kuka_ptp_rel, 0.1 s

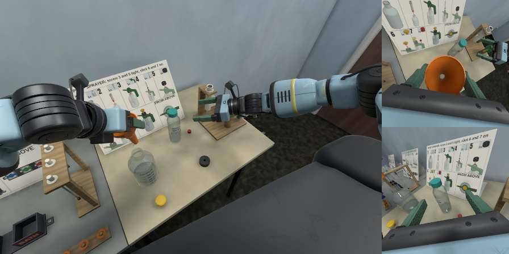R joints 109 58 -127 88 -143 -28 44, 587 -266 942, 57 76 -31, 80 -61 -2, 94. L joints 110 30 -89 116 61 -65 -110, 499 4 1052, 49 -39 -78, -43 -88 17, 80. Torso joints 467. Base. Head -24 47. Camera 147 -33 1384, 62 -28 -74, -41 -91 0

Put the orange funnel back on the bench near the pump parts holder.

R: PTP_REL {A1 3.15, A2 1.81, A3 -1.32, A4 5.14, A5 0.83, A6 2.69, A7 3.47}
R: GRIP(83.1)
L: PTP_REL {A1 -2.23, A2 3.23, A3 3.25, A4 1.02, A5 1.27, A6 4.69, A7 2.29}
L: GRIP(77.2)
